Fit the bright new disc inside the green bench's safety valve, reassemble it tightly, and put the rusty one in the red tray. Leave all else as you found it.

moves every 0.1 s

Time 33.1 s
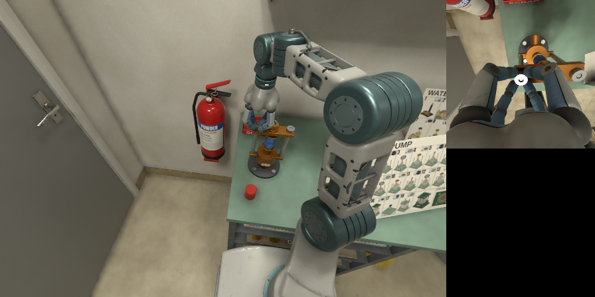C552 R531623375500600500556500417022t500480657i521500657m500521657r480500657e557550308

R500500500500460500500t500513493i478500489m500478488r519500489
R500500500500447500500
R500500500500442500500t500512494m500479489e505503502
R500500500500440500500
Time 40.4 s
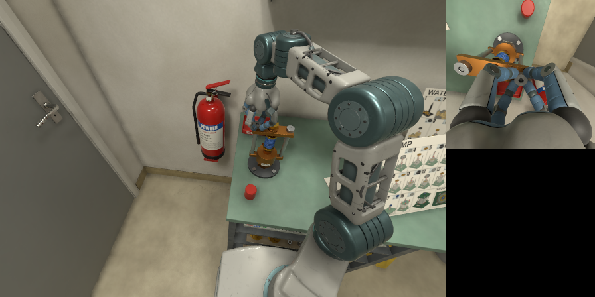C552 R531622375500600500418500558020t500481657i520500657m500520657r481500657e561552309

R498499499500440500500e502504501
R498500499500440500500
R499500499500439500500
R499500499500439500500
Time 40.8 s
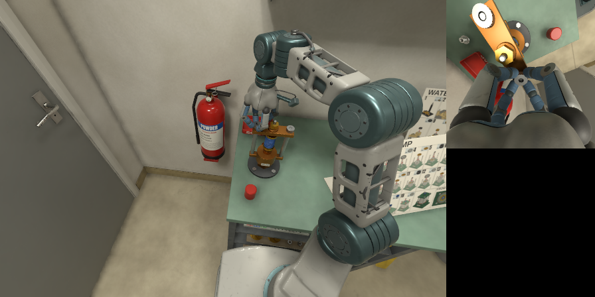C552 R531622375500600500404500472020t500481657i520500657m500520657r481500657e561554310

R499500499500442500500
R499499499500446500500
R499499499500460500500t500507497i489500495m500489495r511500495
R499499499500481500500t500499500i499500500m500499500r499500500
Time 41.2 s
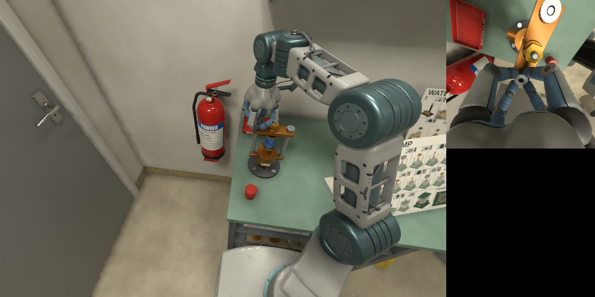C552 R531622375500600500449500414021t500481657i521500658m500520657r481500657e562554310

R499498499500506500500t500498500i502500500m500502500r498500500
R499497499500530500500t500496500i504500500m500504500r496500500
R500497499500547500500t500495499i505500499m500506499r494500499
R500498499500556500500t500495499i505500499m500504500r495500500
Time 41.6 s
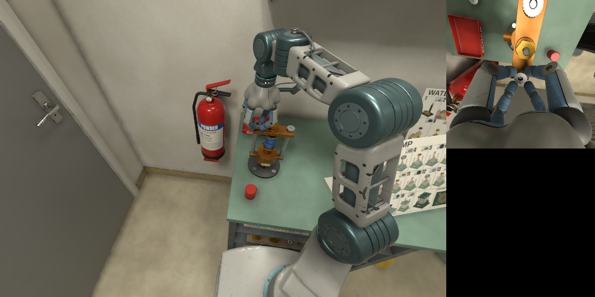C552 R531621375500600500423500437030t500475658i525500658m500524657r477500658e561553309

R501500500500560500500i502500500e501501501
R500500500500560499500t500499500
R501500500500560500500i499500500
R499500500500560500500
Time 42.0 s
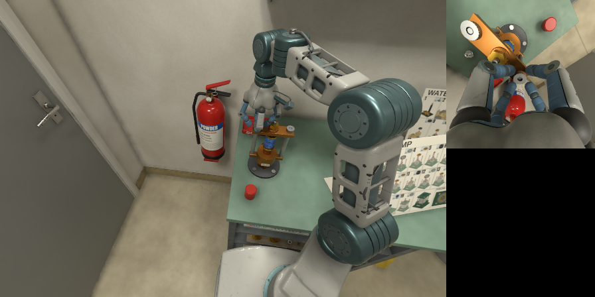C552 R531621375500600500400500509035t500473657i527500658m500526657r474500658e561553309

R500500500500560500500
R500500500500560500500t500501500
R500500500500560500500
R500500500500560500500
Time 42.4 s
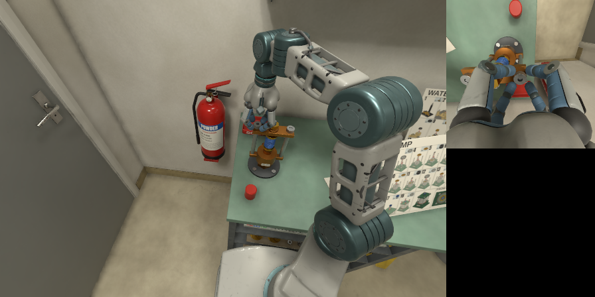C552 R531621375500600500454500589034t500473657i527500658m500526657r474500658e560552309

R501500500500560500500
R500500500500560501500
R500500500500560501500e502500500
R500500500500560500500
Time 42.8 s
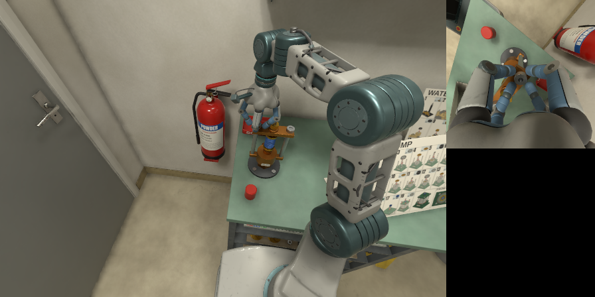C552 R531621375500600500541500591034t500474657i527500658m500526657r474500658e560552309

R500499500500560500500
R500500500500560500500
R501500500500561500500
R500500500500560500500
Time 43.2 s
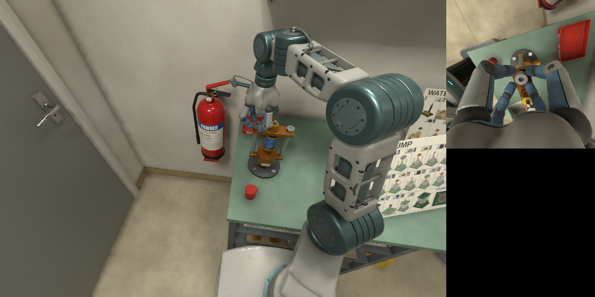C552 R531621375500600500597500525034t500474657i527500658m500526657r474500658e559551309

R499500500500560500500e500500500
R500500500500560500500
R501500500500558500500t500504500i495500500m500495500r505500500
R500501500500554500500
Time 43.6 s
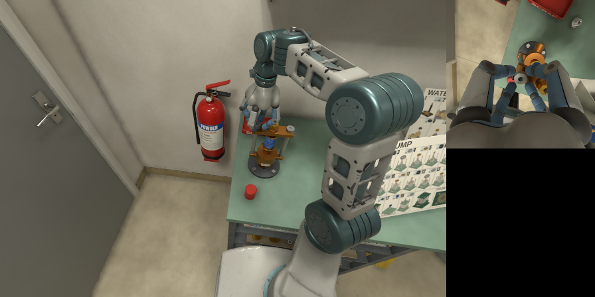C552 R531621375500600500586500449033t500474657i527500658m500526657r474500658e558550309

R499502500500540500500t500504500i495500500m500495500r505500500
R500501500500519500500t500504500m500498500r505500500
R500500500t500504501i500500499m500501500r505500500
Rt500499500i498500499m500498499r501500499
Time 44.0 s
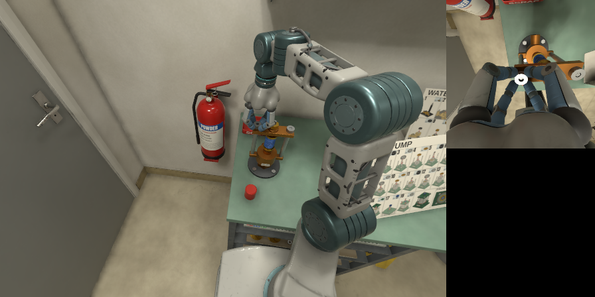C552 R531621375500600500554500416024t500479658i523500658m500523658r480500658e558550308

Rt500504497i489500495m500489495r509500495
Rt500509495i482500492m500484493r515500492
hold
R501499500
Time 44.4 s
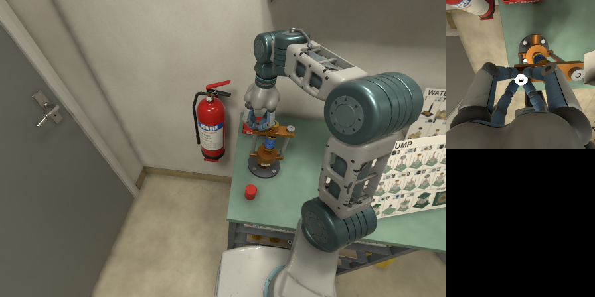C552 R531622375500600500554500416021t500480656i521500657m500520657r481500657e558550308

hold
Ri485500493
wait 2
R501499500500486500500
R501499500500470500500
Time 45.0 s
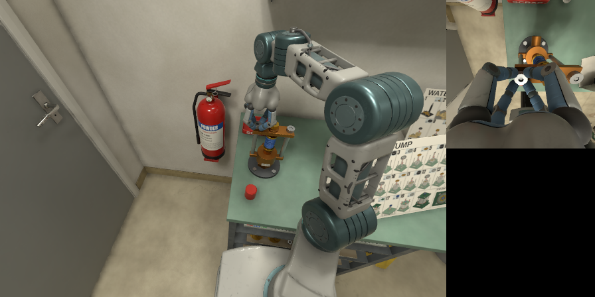C552 R531622375500600500566500425021t500480657i521500657m500520657r481500657e558550308

R501499500500456500500t500509496i483499492m500485493r517499492
R501499500500447500500t500511494i481499490m500483491r519499490
R501499500500443500500t500512494i479499489m500481490r521499489
R500499500500442500500i479499489
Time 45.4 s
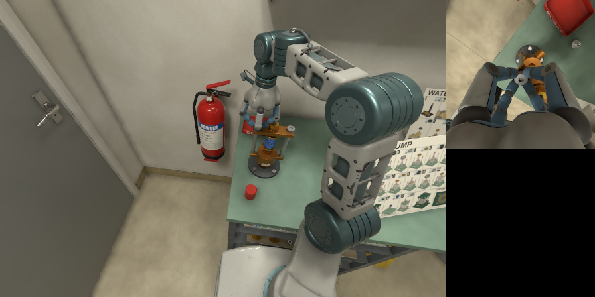C552 R531622375500600499598500481021t500480656i521500657m500520657r481500657e559550309

R500499501500442500500i479499489e505504501
R500499501500442500500i479499489
R500499501500442501500
R500499501500442501500
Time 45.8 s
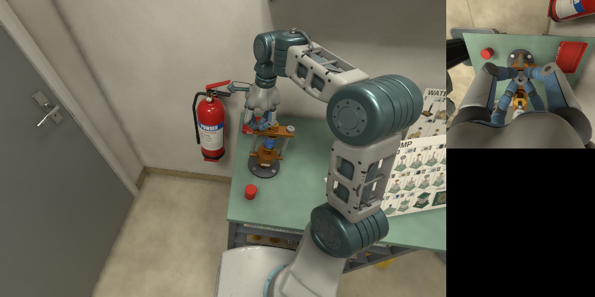C552 R531622375500600499578500563021t500480656i521500657m500520657r481500657e560552309

R500499500500442500500
R500499500500442500500
R500499500500442500500i479499489r520499488
R500499500500442500500i479499489r521499488
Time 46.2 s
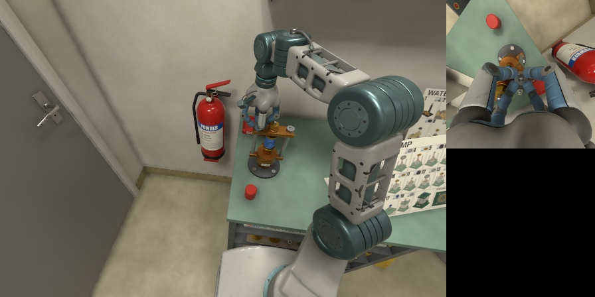C552 R531622375500600500492500600021t500480656i521500657m500520657r481500657e560552309

R499499500500443500500i479499489r520499488
R499499500500443500500i479499489r520499489
R499499500500442500500i479499489r520499488
R499499500500442500500i479498489r520498489e502504501
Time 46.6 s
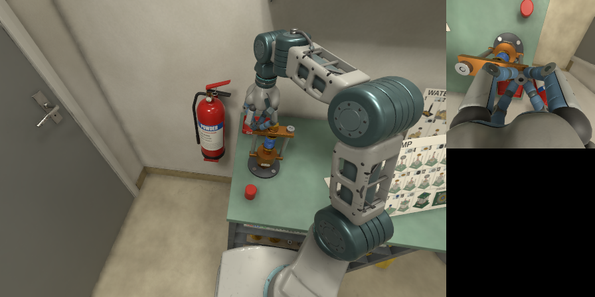C552 R531622375500600500420500560021t500480656i521500657m500520657r481500657e561552309

R500499499500442500500i479498489r520498489
R500499499500442500500i479498489r520498489
R500499499500442499500i479498489r521498489
R500499499500442500500i479498489r520498488
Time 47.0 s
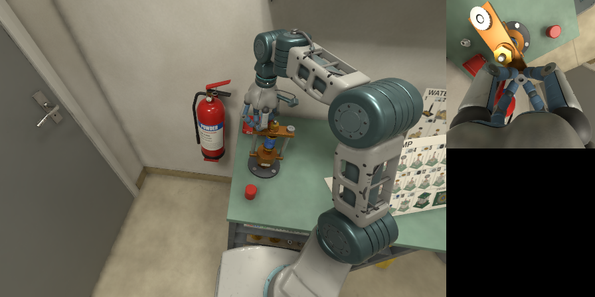C552 R531621375500600500403500478021t500480656i521500657m500520657r481500657e561553309

R500499499500443500500i479498489r521498488
R500499499500444500500i479498489r520498488
R500500499500452500500i479498489r520498489
R501499499500463500500i479498489r520498489
